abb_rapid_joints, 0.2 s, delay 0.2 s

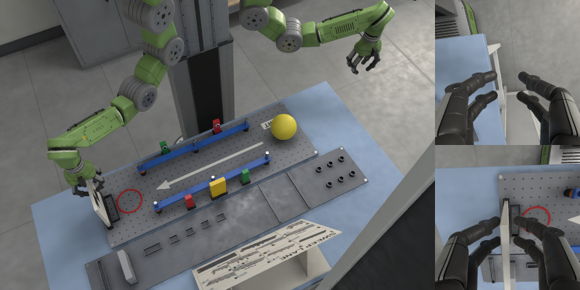R joints 62 -8 56 60 127 138 -24, 285 -574 136, 0 0 -100, 0 100 0, 19, tips 18 -18 146, 18 17 147, -18 17 146, -18 -17 146. L joints 62 -15 52 77 118 150 -42, 257 532 141, 0 0 -100, 14 99 0, 32, tips 18 24 147, 18 -24 146, -18 -24 147, -18 24 146. Torso joints 806. Base. Camera 1010 -371 1325, -49 18 -85, 42 91 -5
T_ROB_R: MoveAbsJ [61.6,-7.6,55.7,59.9,127.4,138.2,-24.3], vmax, fine, tool0;
T_ROB_R: g_MoveTo 18.8;
T_ROB_R: Set_thumb [18.4,-17.5,146.1];
T_ROB_R: Set_index [18.4,17.2,146.6];
T_ROB_R: Set_middle [-18.4,16.9,146.2];
T_ROB_R: Set_ring [-18.4,-17.1,146.1];
T_ROB_L: MoveAbsJ [62.2,-15.5,51.9,76.9,118.4,149.5,-41.6], vmax, fine, tool0;
T_ROB_L: g_MoveTo 31.5;
T_ROB_L: Set_thumb [18.0,23.7,146.6];
T_ROB_L: Set_index [18.4,-23.9,146.4];
T_ROB_L: Set_middle [-18.4,-24.0,146.5];
T_ROB_L: Set_ring [-18.4,23.6,146.3];
Set_torso [806.1];
Set_base [0.0,0.0,0.0];

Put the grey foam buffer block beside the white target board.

T_ROB_R: MoveAbsJ [61.6,-8.0,57.2,59.5,126.3,139.7,-25.4], vmax, fine, tool0;
T_ROB_R: g_MoveTo 20.4;
T_ROB_R: Set_thumb [18.4,-17.7,146.7];
T_ROB_R: Set_index [18.4,18.2,146.5];
T_ROB_R: Set_middle [-18.4,18.3,146.1];
T_ROB_R: Set_ring [-18.4,-18.5,146.1];
T_ROB_L: g_MoveTo 31.4;
T_ROB_L: Set_index [18.4,-24.0,146.4];
T_ROB_L: Set_middle [-18.4,-23.5,146.4];
T_ROB_L: Set_ring [-18.4,23.0,146.2];
Set_base [-0.2,-0.2,0.0];
